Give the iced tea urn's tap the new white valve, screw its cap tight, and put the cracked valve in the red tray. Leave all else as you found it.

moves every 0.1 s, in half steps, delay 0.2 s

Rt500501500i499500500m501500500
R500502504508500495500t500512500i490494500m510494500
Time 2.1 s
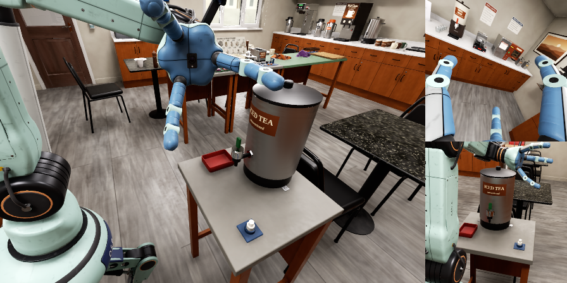C534 R496514303519508402402502481142t500418647i571541647m429541647e406489332

R501506513521500484500
R504508521534500476500t500511499i491495499m509495499
R506512527543502470500t500507499i491495499m509495499
R508514531549504466500t500506500i490495500m510495500
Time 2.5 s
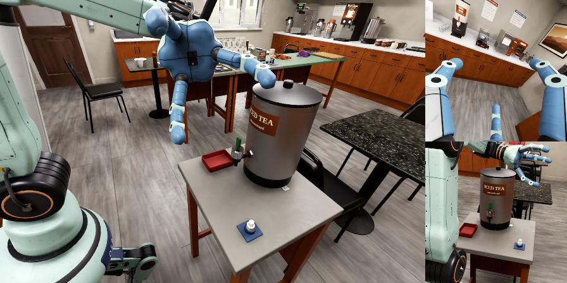C534 R496515306520520404403514482124t500430647i561535647m439535647e406489331

R506516532550508463500t500505500i490494500m510494500
R507516533552512462500t500506500i489494500m511494500
R507518533553514464500t500507500i490494500m510494500
R507520533552516467500t500508500i490494500m510494500
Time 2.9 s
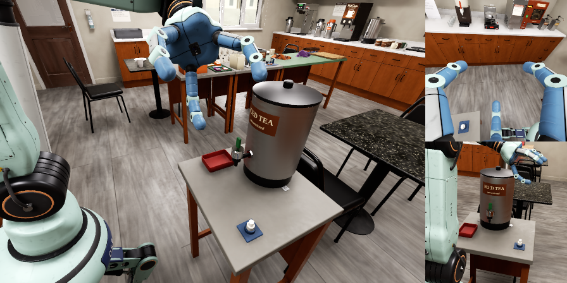C534 R498519312524544414409540496104t500437647i551529647m449529647e404488330

R507520533551520468500t500508500i490494500m510494500
R508522535551524468500t500508500i490494500m510494500
R508524535550526470500t500509500i490494500m510494500
R508524535551530472500t500510500i496497500m504497500
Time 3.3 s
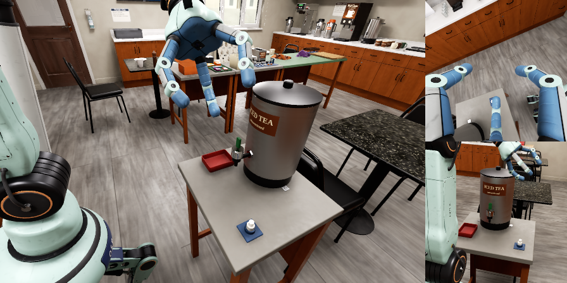C534 R500525321528570434425559531077t500447646i537522647m463522647e402488330

R508526535549532473500t500512500i496498500m504498500
R509528537549534476500t500511500m502499500
R508530538548536479500t500506499i489494497m511494497
R509530540546538480500t500504500i499499500m501499500
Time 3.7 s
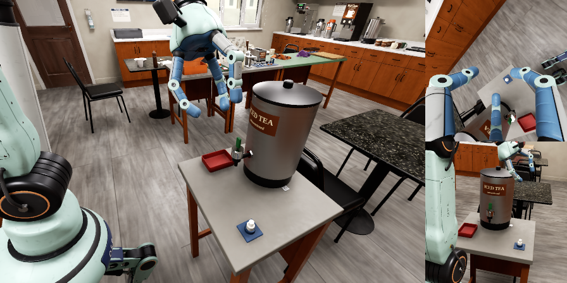C534 R501530328530583453446555564061t500459647i532518647m468519647e401488331

R510532541545542481500t500508498i491494497m509495497
R510534541544544484500t500501500i504502501m496502501
R510536541545544488500m496502501
R509536544543546489500
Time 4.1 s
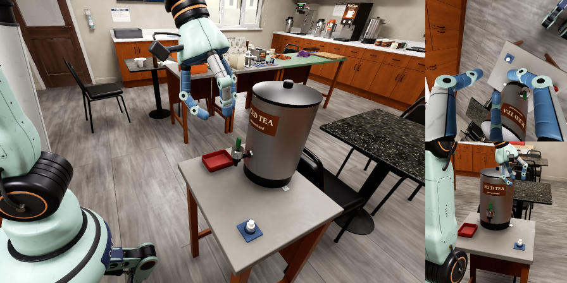C534 R503539339531592476481531593044t500467645i525514645m475514645e400488332

R509538544541548490500t500499501i503502501
R510540546541550493500
R511542547540552496500
R511542547536550496500
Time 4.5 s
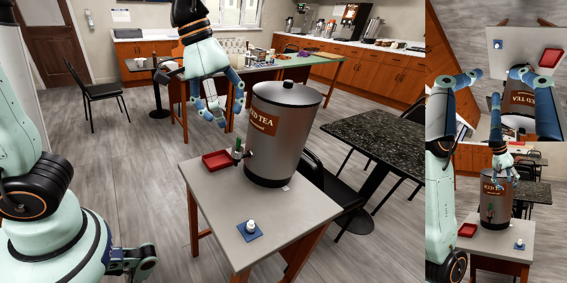C534 R505547349532595493519501598054t500464647i530517647m469517647e401488332

R510544548535552499500
R509546551533554500500
R512548552532556501500
R512550552531556504500
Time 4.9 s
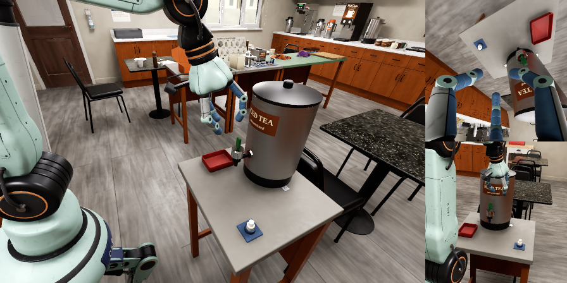C534 R507555359532595503551480584055t500465647i531517647m469517647e404488332

R510550553529556505500
R510548553527556504500
R510548553525556505500
R510544546522550505500
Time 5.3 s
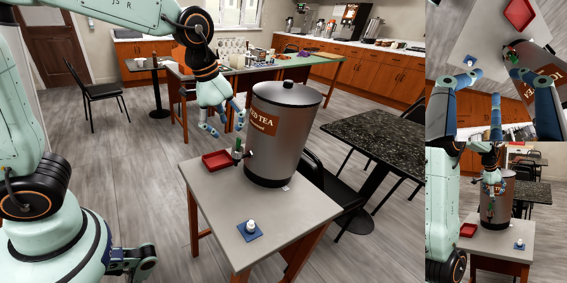C534 R509566370532594509581468549055t500465647i531517647m469517647e410489333

R509538540517542504500
R504524526511528502500
R502510511
hold
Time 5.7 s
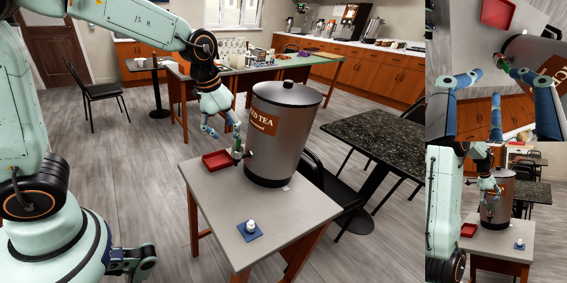C534 R511575380532594510593466514055t500465647i531517647m469517647e417490336

hold
R503502501501500502500
R519512507498500511500
R537524514493500523500
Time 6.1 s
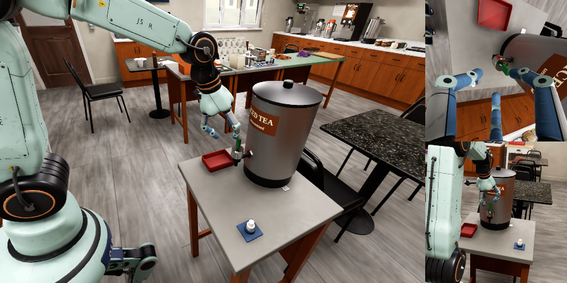C534 R512576380532594511594467511055t500465647i531517647m469517647e418490337

R547536518491500530500
R546542516491500530500
R534552512491500527500
R523562509492500524500
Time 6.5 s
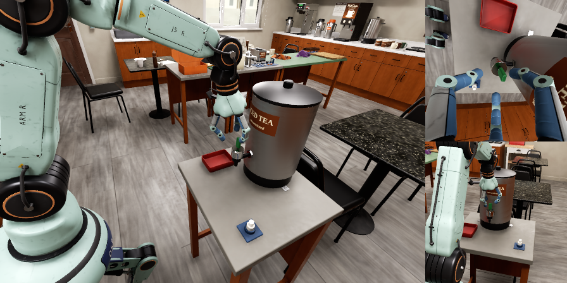C534 R520582384513599505598486512055t500465647i531517647m469517647e436497345

R514560507494500516500
R507550503498500508500
R500540500
R499528498
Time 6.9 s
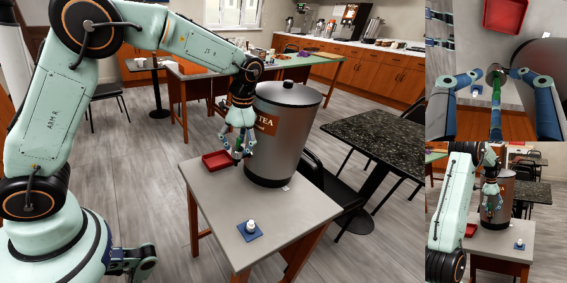C534 R523595385500600500599500513055t500465647i531517647m469517647e448504351

R500516500
hold
hold
hold
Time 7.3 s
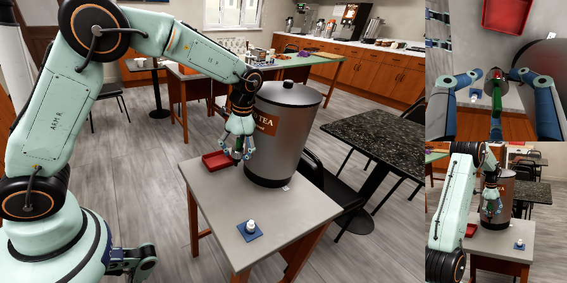C534 R523599385500600500599500512055t500465647i531517647m469517647e449505351

Rt500505500i495498500m504498500
hold
Rt500505500i495497500m504498500
Rt500505500i496497500m504498500
Rt500505500i496497500m504498500
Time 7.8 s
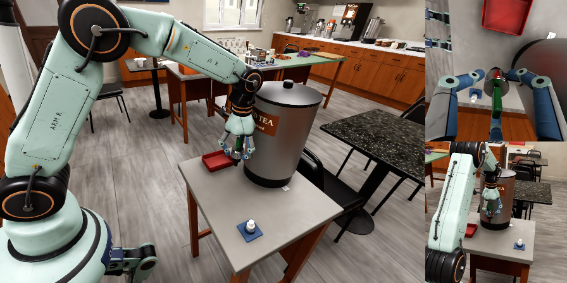C534 R523598385500600500599500512047t500469647i527516647m472516647e449505351

Rt500505500i496497500m504498500
Rt500505500i495497500m504498500
Rt500500499i500500499m504498500
Rt500506498i493496497m506496498
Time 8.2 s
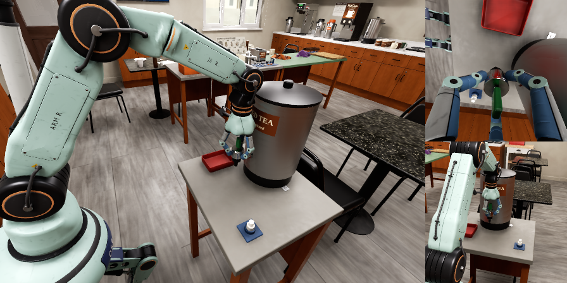C534 R522598385500600500599500512038t500473647i523513647m476514647e449505351

Rt500516493i480488490m518489491
Rt500521491i474485486m523486487
Ri476486487
R500498500500494500500
R501498502499486498500m522487488
R501500502499476498500
R500498500500464500500
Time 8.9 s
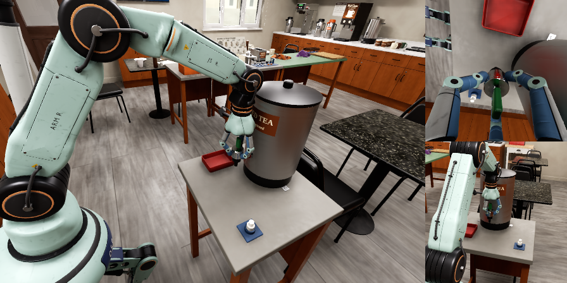C534 R522599385500600500599500516035t500475646i522513646m478512646e449505351

R500498500500452500500m523488488
R500500500497440499500
R500498500497432499500
R501498502500426500500i478485488
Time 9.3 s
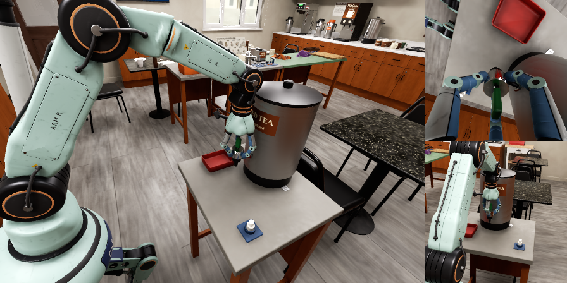C534 R522599385500600500587500550034t500475646i521513646m477512646e449505351

R500500500500440500500
R500500500500470500500t500522490i475483485m527487485
Rt500521491i476484486m525488486
Rt500519492i478485488m524489488
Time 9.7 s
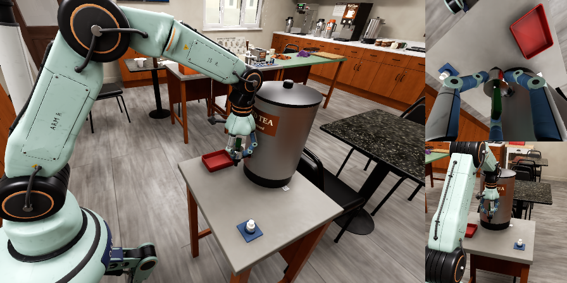C534 R522599385500600500561500579034t500475646i521513646m477512646e449505351

hold
R500498500500486493500t500515494i483487491m519491491
R498498501501462483500t500513495i486489493m516493493
R496498500503444475500t500511496i488491494m513494494
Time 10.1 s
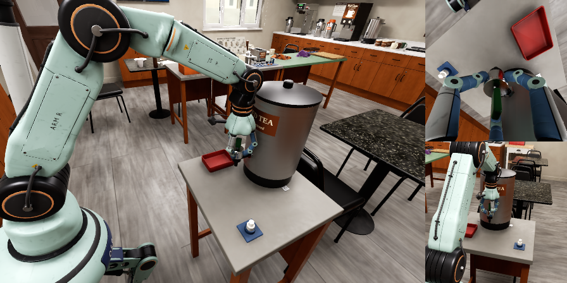C534 R522599385500600500559500581034t500475646i522513646m478512646e449505351

R496498500501436471500t500510496i489492495m512494494
R494498499497428466500
R494498499491424460500t500508498i492493497m510495496
R496498498485420465500t500509497m511495495
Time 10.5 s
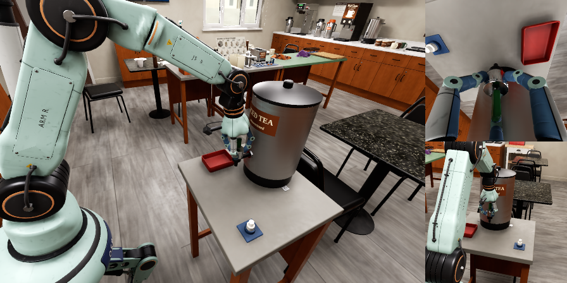C534 R522598385520598507512491599036t500474646i522512646m477513647e440499347

R499498498478416476500t500510497i492493497m512494495
R500498500473414487500t500508497i495495499m510496496
R502498499469416489500
R503498501469416489500t500509497m511496496
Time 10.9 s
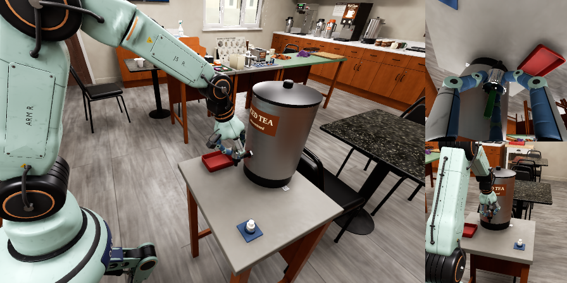C534 R522598385532594511451506587037t500473647i522512645m476513647e434496345

R501500502469414489500t500510496i493493497m511495495
R501500502469414489500i492492497
R501500502469416489500
R500500500469416489500i491493497m508496497
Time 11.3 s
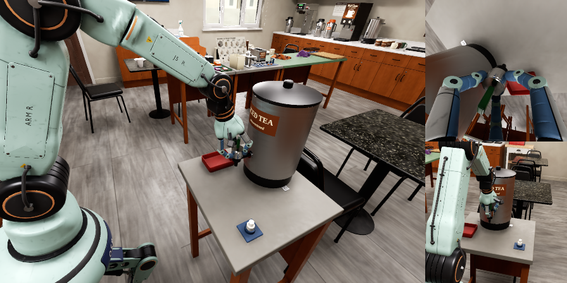C534 R522598385532594511414524544037t500472647i523513646m478512646e434496345

R500498500468414487500m507496498
R500498500475432490500
R500498500487468494500
hold
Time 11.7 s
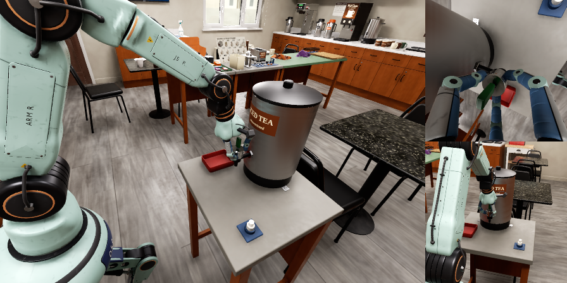C534 R522598385532594511409533475037t500472647i524513647m479513645e435496345

hold
Rt500508497i493494497m505496499
Rt500503499i498498499m502499500
Rt500499500i501501500m499500500
Rt500497500i503502500m498501500
Rt500495500i504503500m496502500
Rt500495499i505503499m493503500
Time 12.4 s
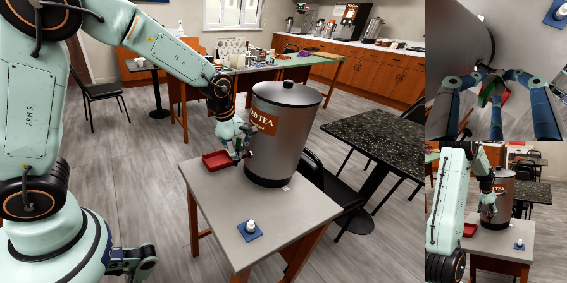C534 R522598385532594510410534472039t500471648i524513647m478514645e434496345

Rt500497499i503503500m494503501
Rm497501501
R500500500503506501500t500501500i500501500
R500500500515540505500
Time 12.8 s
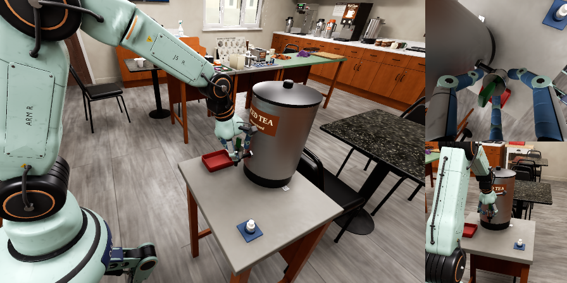C534 R522598385533594510410534472051t500466647i529516647m472516646e434496345

R500500500527576509500
R500500500535594511500
R500500500535596511500
R500500500535596511500
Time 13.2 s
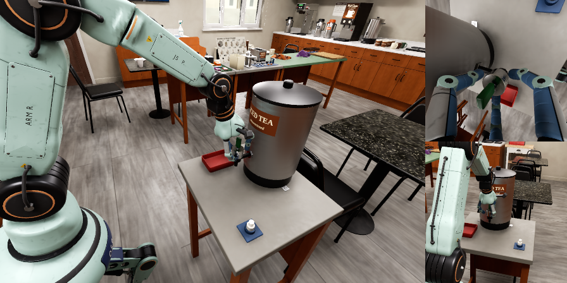C534 R522597385532594510406531512051t500467647i529517647m471517646e434496345

R500500500535596511500
R500500500535596511500
R500500500535596511500
R500500500534596512500
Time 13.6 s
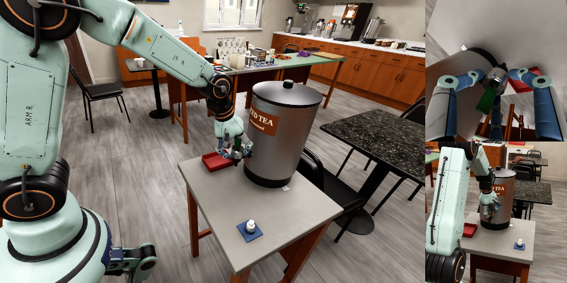C534 R522598385533594511438513577051t500467647i529517647m471516646e434496345

R502500499536598512500
R500500500535596511500
R500500500534594512500
R500500500535594511500
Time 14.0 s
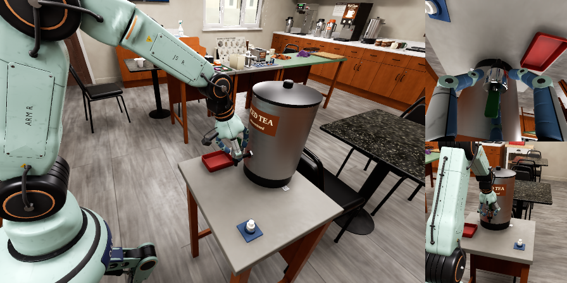C534 R522598385533594511497490599051t500467647i529517647m471516646e434496345

R500500500535596511500
R500500500535596511500
R500500500535596511500
R500500500535596511500
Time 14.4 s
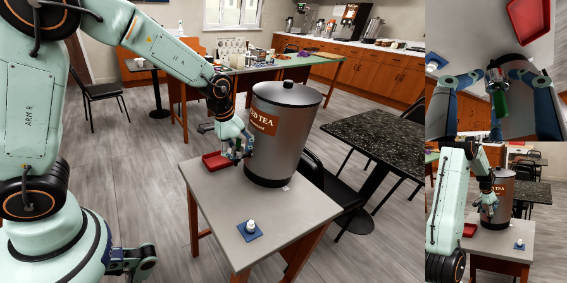C534 R522598385533594511563470571051t500467647i529517647m471516646e434496345

R500500500535596511500
R500500500535596511500
R500500500535594511500
R500500500535596511500
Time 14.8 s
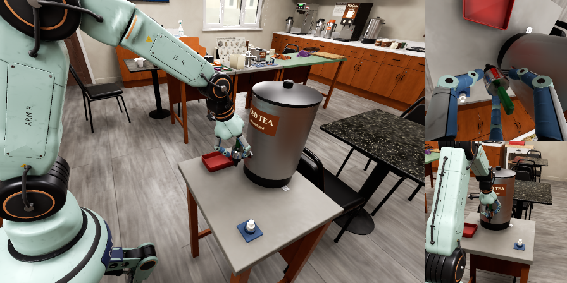C534 R522598385533594511594468494051t500467647i529517647m471516646e434496345

R500500500534594512500
R500500500535596511500
R502500499533590510500
R500500500520556506500
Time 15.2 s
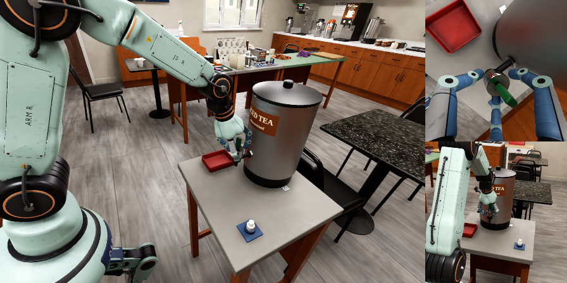C534 R522597385533594510572482433051t500467647i529517647m471516646e434496345

hold
hold
hold
Rt500506500i496497500m504498500
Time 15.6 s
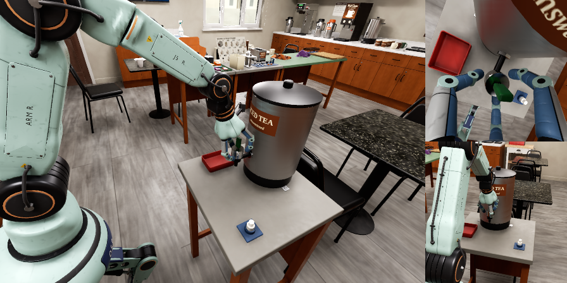C534 R522598385533594510537497407051t500467647i529517647m471516646e434496345

hold
Rt500506500i496497500m504498500
Rt500506500i495497500m504498500
Rt500506500m504498500
Rt500502499i497499499m502499499
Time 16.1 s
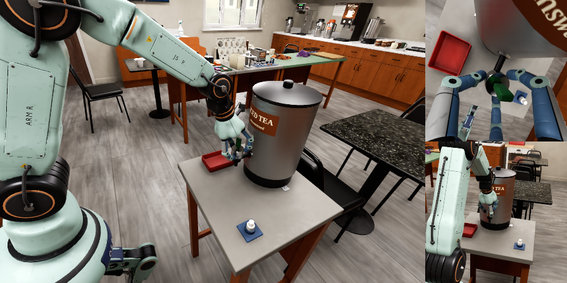C534 R522597385533594510538497407041t500473647i526514647m475515646e434496345

Rt500505498i493496497m506496498
Rt500508496i489494495m510494496
R500500500492480498500i490494496
R500500500480440494500
R499500498470414491500
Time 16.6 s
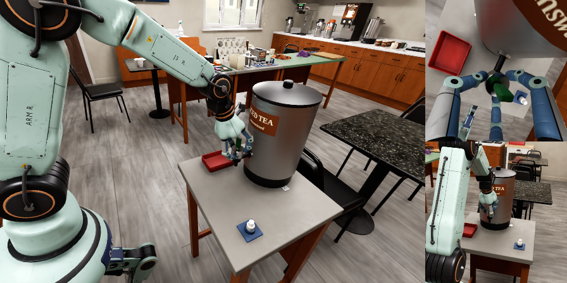C534 R522598385533594510539496408038t500474647i524514647m476514646e434496345

R501498497466406488500i491493496
R501500497464404488500i491492496m510496496
R501500497464404488500
R502502499464402488500
